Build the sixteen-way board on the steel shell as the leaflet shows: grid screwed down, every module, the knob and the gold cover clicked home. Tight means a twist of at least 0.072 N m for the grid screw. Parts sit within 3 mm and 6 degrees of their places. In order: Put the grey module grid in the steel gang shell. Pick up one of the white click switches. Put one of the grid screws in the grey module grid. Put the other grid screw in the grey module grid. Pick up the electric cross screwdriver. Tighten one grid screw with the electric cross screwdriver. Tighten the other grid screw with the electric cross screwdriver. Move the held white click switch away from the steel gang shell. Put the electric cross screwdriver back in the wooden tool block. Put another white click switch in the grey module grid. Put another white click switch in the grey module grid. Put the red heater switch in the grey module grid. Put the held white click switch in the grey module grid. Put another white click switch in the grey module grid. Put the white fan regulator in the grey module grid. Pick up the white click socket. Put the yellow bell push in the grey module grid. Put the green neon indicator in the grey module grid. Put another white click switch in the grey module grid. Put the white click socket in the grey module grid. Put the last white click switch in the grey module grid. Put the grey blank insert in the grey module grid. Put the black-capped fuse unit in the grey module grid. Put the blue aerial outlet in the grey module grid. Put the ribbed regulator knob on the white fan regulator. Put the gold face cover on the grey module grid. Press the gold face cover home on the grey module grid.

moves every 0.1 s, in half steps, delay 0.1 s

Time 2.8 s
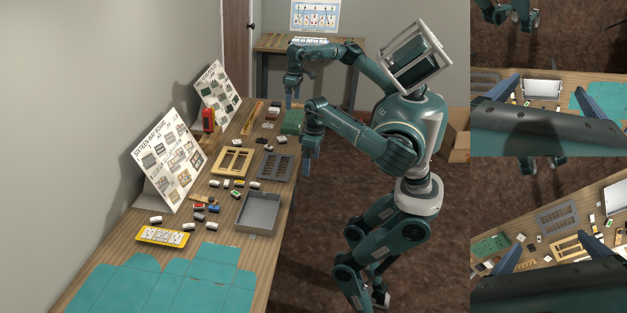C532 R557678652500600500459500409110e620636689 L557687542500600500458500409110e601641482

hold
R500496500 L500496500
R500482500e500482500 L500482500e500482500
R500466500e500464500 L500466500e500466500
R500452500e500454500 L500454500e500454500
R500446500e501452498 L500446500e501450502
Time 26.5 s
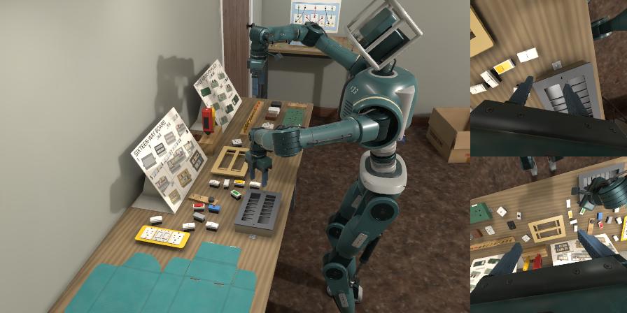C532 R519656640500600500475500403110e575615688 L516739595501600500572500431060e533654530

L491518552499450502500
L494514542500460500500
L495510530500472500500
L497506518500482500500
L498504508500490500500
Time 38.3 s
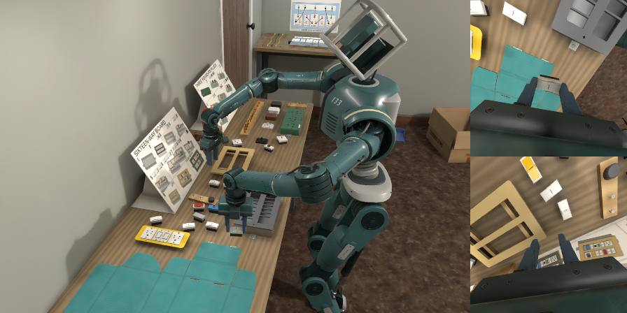C532 R467736624500600500450500413039e531656662 L493733510499600500600501492044e545650466

B523531533
B520527528
B517522523
B512516517
L499498502498500499500 B507510511
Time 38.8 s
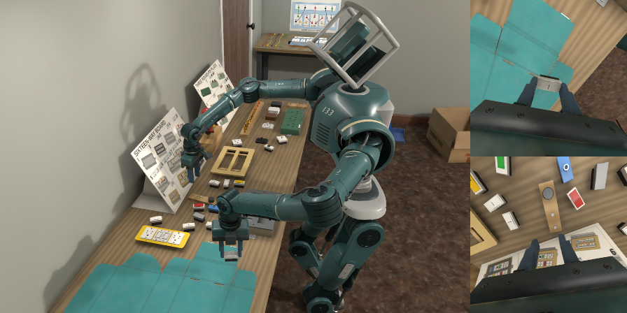C532 R451736593500600500459500409039e509656637 L489734484499600500600501502044e546650444

hold
hold
hold
L500500500
hold
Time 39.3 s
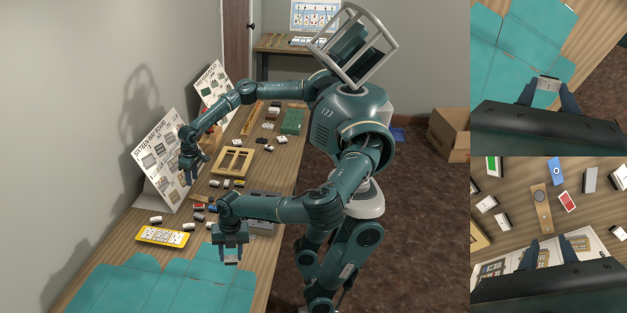C532 R450736590500600500461500408039e506656633 L489733481500600499600500504044e546650441

hold
hold
R500502500
R498514501
R496528501
R495536503
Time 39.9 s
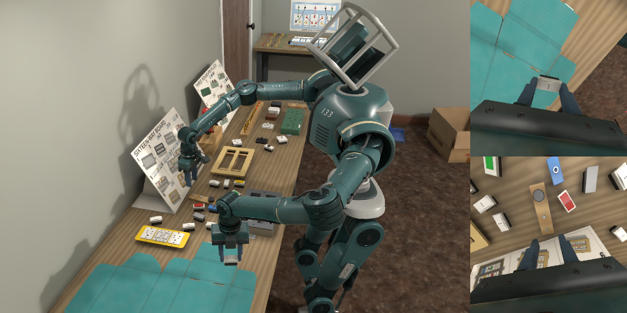C532 R450737590500600500461500408039e506657633 L489733481500600499600500504044e546650441

R495534503
R498526501
R498516499
hold
hold
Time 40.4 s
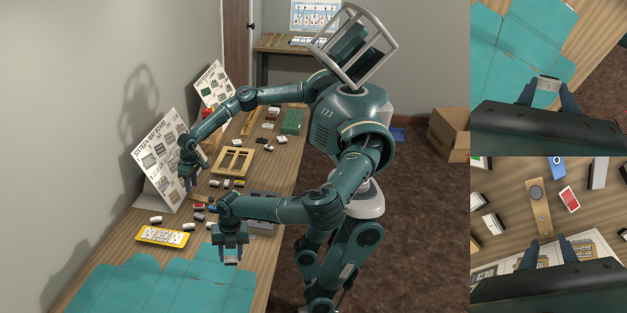C532 R449744591500600500461500408039e506662630 L489733481500600499600500504044e546650441

R500500500
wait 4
R505514504500500500486
R509528505
R509534505
R504532501
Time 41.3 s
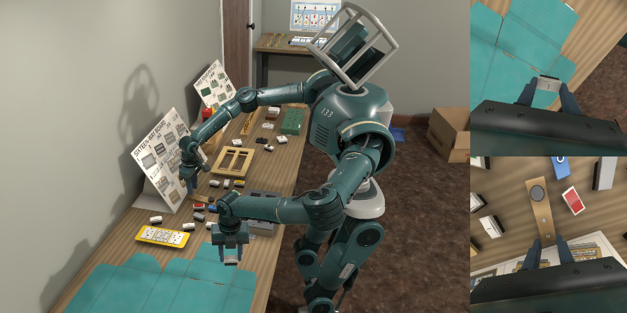C532 R450748591500600500461500408026e507663630 L489733481500600499600500504044e546650441

R502526499
R501516498
hold
R500502500
R500500500500500500475
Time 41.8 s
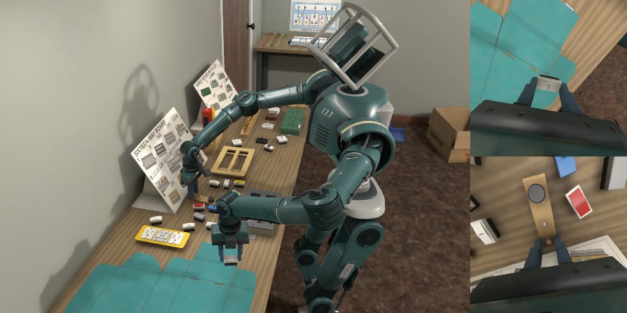C532 R450753591500600500461500408025e507667629 L489733481500600499600500504044e546650441

hold
hold
hold
hold
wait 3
R500482500
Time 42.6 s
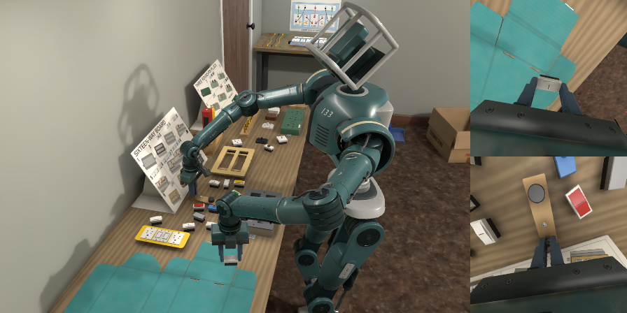C532 R450753591500600500461500408008e507667629 L489733481500600499600500504044e546650441

R500464500
R503450497
R511446491500496500500
R529450473500486500500
R547456456500478500500
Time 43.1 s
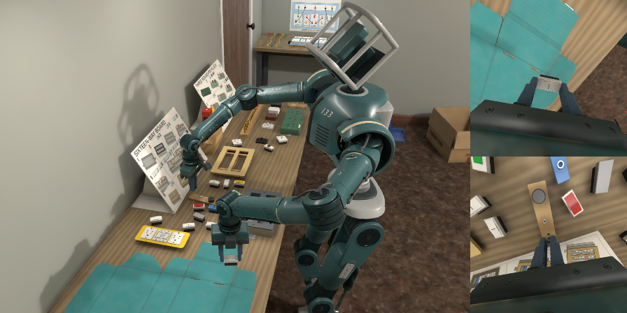C532 R452742590500600500463500407008e506659634 L489733481500600499600500504044e546650441

R565464436501470498500
R579472426501464498500
R587482420501460498500
R588490418500460500500e495480469
R588494416500460500500
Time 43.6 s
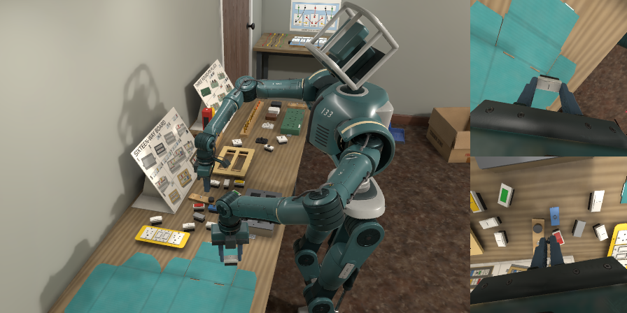C532 R472734571500600500493500400008e506652631 L489733481500600499600500504044e546650441

R588500416501462498500
R588506416499462498500
R588514418499460498500
R581520424500462500500
R576524429500466500500
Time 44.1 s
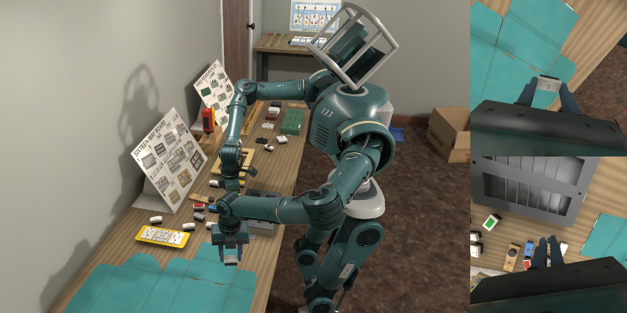C532 R492735551500600500526500403008e505652619 L489733481500600499600500504044e546650441

R564522442500472500500
R547516456498478499500
R531512472498486499500
R517508484500492500500
hold
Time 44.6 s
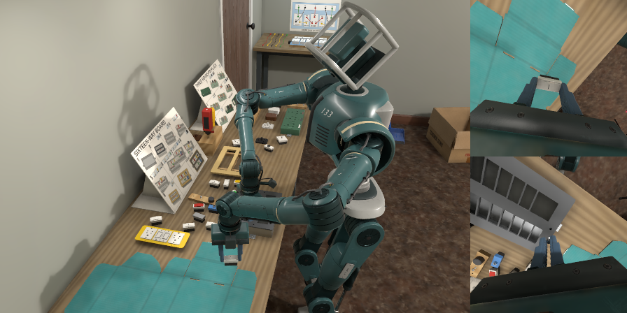C532 R508740537500600500548500412008e507656605 L489733481500600499600500504044e546650441

hold
hold
hold
hold
R509502505498500499500
R517504507
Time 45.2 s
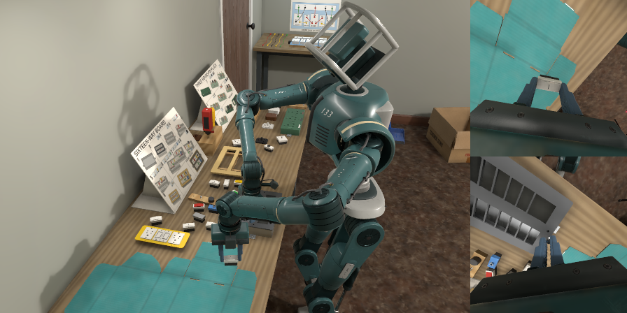C532 R508741537500600500549500413008e506656606 L489733481500600499600500504044e546650441

R515506507
R505506504
R500508500
R498506499
R500504500
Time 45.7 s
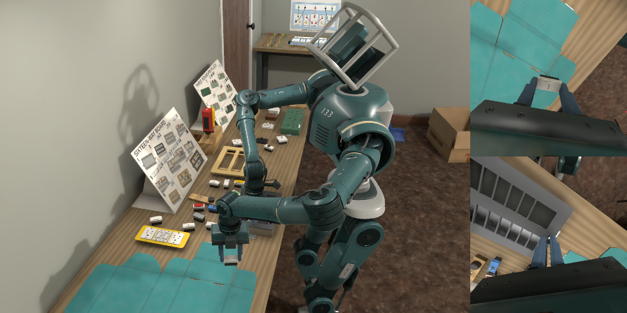C532 R511742538500600499549499413008e506657606 L489733481500600499600500504044e546650441

hold
hold
hold
R500502500
R500504500
R500508500
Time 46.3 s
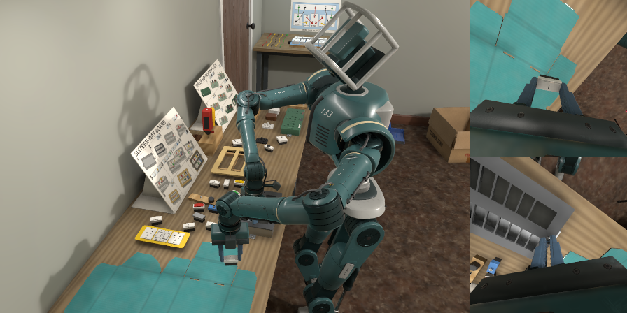C532 R511743538500600499549499413008e506657606 L489733481500600499600500504044e546650441

R500510500
R500510500
R500506500
hold
hold
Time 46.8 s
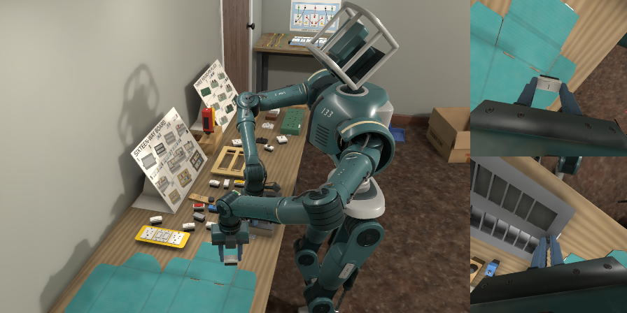C532 R511745538500600499549499413008e507659606 L489733481500600499600500504044e546650441

R498504499
R498508499500500500510
hold
hold
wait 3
R500486500 L500484500
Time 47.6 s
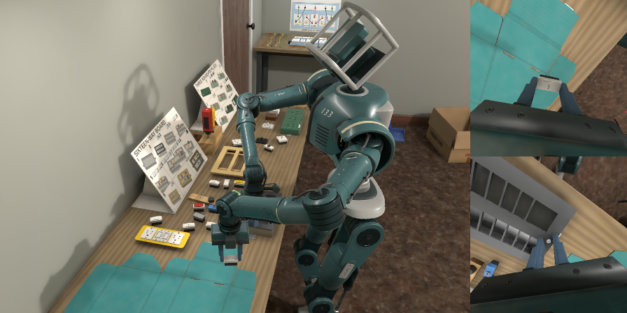C532 R511746538500600499549499413018e507659606 L489733481500600499600500504044e546650441

R499470502 L500468500
R491458508500504500500 L502466501
R482458519500510500511 L502474501
R461468540500522500500 L500486500
R440480559500532500500e493476558
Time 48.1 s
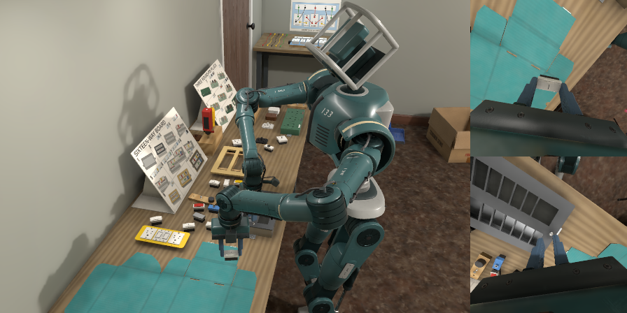C532 R509738540500600499546499411021e506654609 L489727481500600499600500504044e548648440

R425490575500538500500
R418498584500542500500
R415500587500544500500
R413500587502546501500
R413504587502546501500
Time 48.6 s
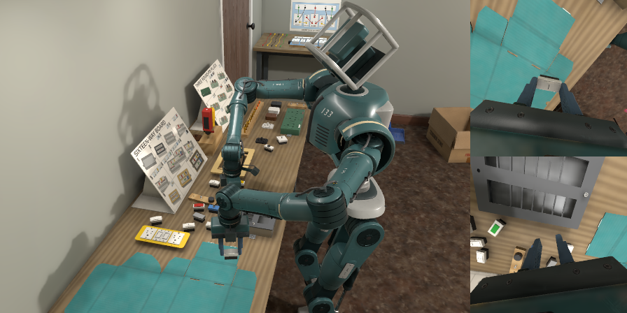C532 R487735562500600499509499400029e505651630 L489727481500600499600500504044e548648440

R418510586500544500500
R421516581500542500500
R427522574502538501500
R442522562502532501500
R454518547500526500500
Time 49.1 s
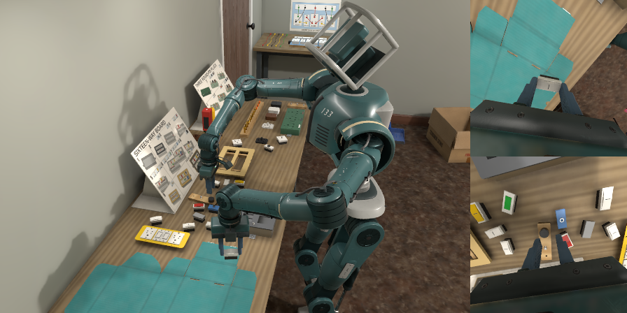C532 R466739583500600500470500405029e507655639 L489727481500600499600500504044e548648440

R470510529499516502500
R483506516499508502500
R493502508
hold
R500500500502500501500
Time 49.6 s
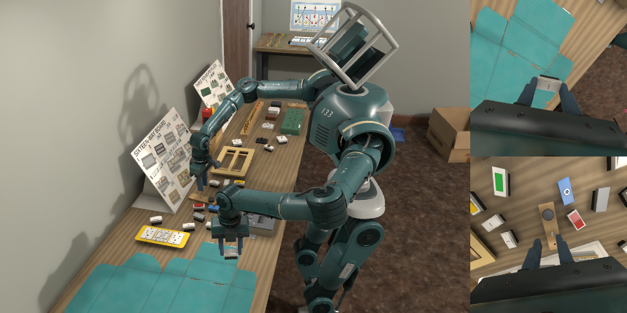C532 R461742589500600499460499408029e508657640 L489727481500600499600500504044e548648440

hold
hold
hold
R495512496500500500495
R490524493
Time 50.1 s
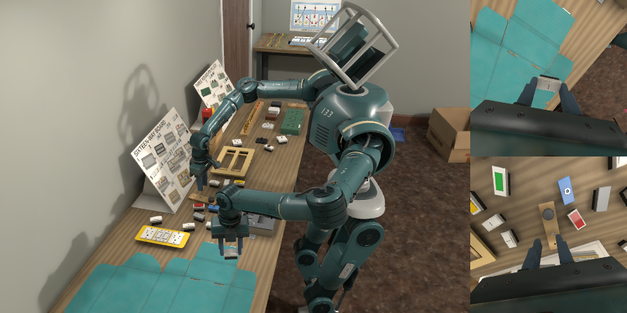C532 R460742589500600500460500408029e507657638 L489727481500600499600500504044e548648440

R488534492
R489538495
R495536496
R498528499
R500518500
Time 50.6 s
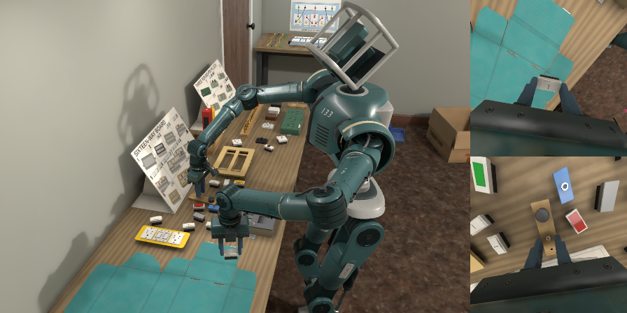C532 R458751588500600500460500408024e507664634 L489727481500600499600500504044e548648440

R500512500
R500506500
hold
hold
R500500500500500500476
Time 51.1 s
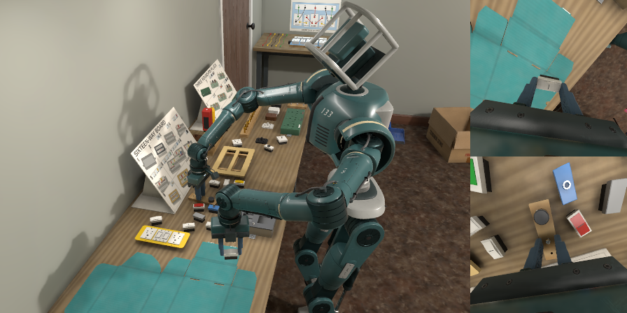C532 R458753587500600500460500408024e507665633 L489727481500600499600500504044e548648440

hold
hold
hold
hold
hold
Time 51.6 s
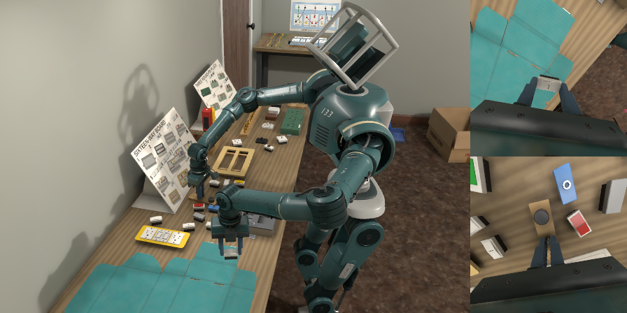C532 R458753587500600500460500408008e507665633 L489727481500600499600500504044e548648440

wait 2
R500484500
R500466500
R504450501498502499500e495462515
R515444500498504499500e499458525
R537444501500510500500e504454537
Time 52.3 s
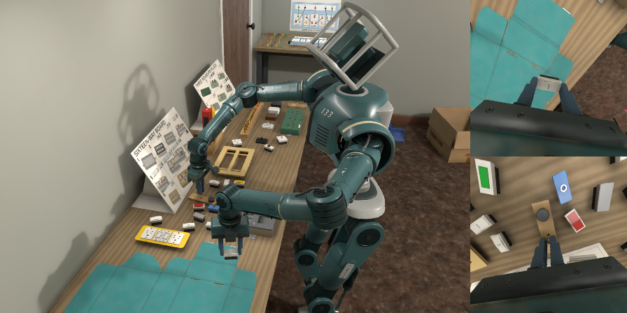C532 R459744588500600500458499409008e507658637 L489727481500600499600500504044e548648440

R563450500501518498500
R588460499501526498500
R607468499501530498500
R615480499500532500500
R617490500500532500500
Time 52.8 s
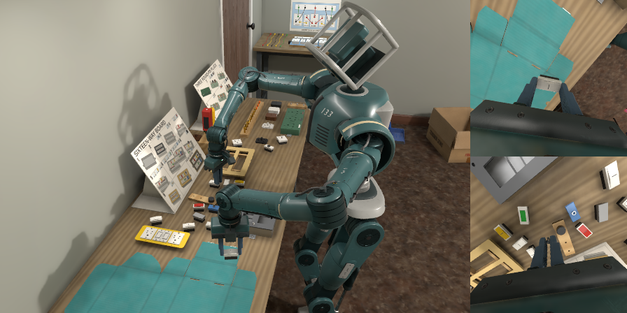C532 R480734587499600500441500419008e510649647 L489727481500600499600500504044e548648440

R620502499501532498500e510486522
R620510499501532498500e507494517
R613518499501532498500e503508509
R601522499501528498500e499516502
R584522500500524500500e497520495
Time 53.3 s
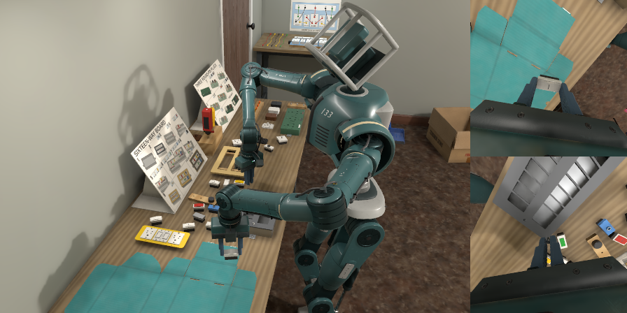C532 R513736587500600500419500441008e512647653 L489727481500600499600500504044e548648440

R565520499498518499500e498522493
R542514498498512499500
R525508499501508498500
hold
R502502501
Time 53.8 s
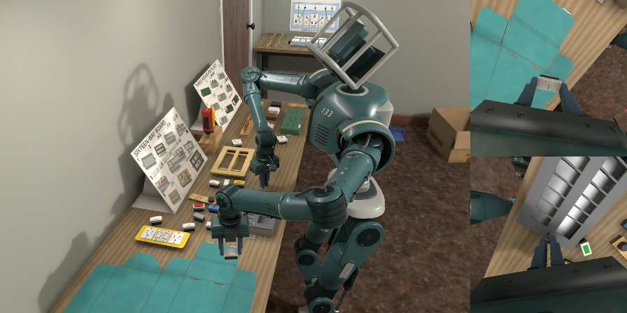C532 R524739587500600500413500450008e512650652 L489727481500600499600500504044e548647440

hold
R500500500
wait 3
R501510498499500502500
R501518498497500503500
R501516498
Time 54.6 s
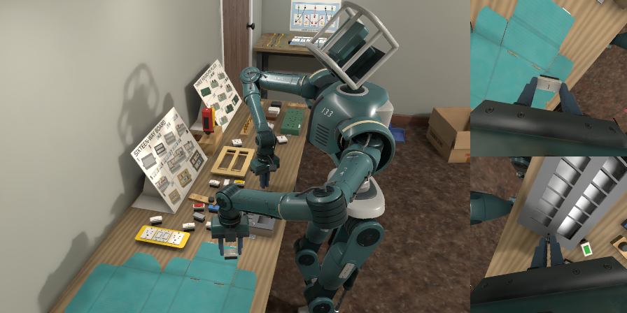C532 R524741586500600500413500450008e512652652 L489727481500600499600500504044e548647440

R500510500
hold
hold
hold
R499502498
R499504498
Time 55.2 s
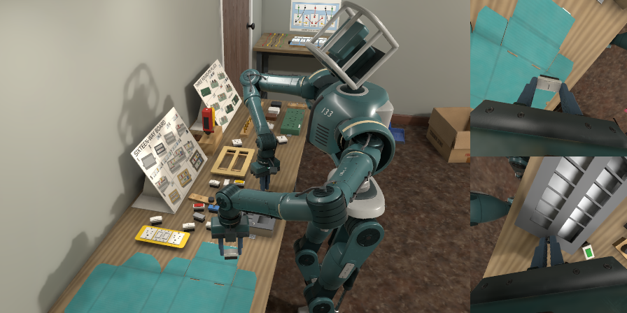C532 R524742586499600499413498450008e512653652 L489727481500600499600500504044e548647440

R501506498
R500508500
R500510500
R500508500
hold
